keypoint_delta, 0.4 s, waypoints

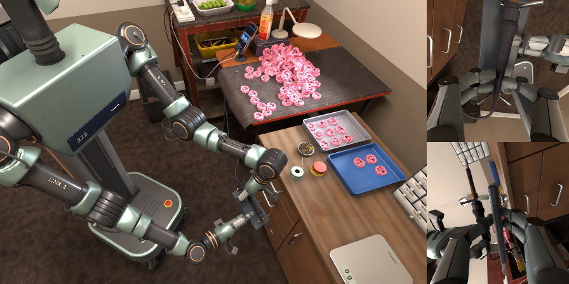R 128 884 350, 83 5 55, -19 96 19, 6, tips 0 -12 145, 12 11 147, -12 12 146. L 118 846 409, -22 97 3, -75 -15 -65, 9, tips 0 14 130, 12 -10 130, -12 -13 130. Camera 1605, 0 79 62, 100 1 0

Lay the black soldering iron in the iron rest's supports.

R500499500498506501501494499t500520490i500483492m500478489 L500500500415482427584516573t500558516i500442518m500440517
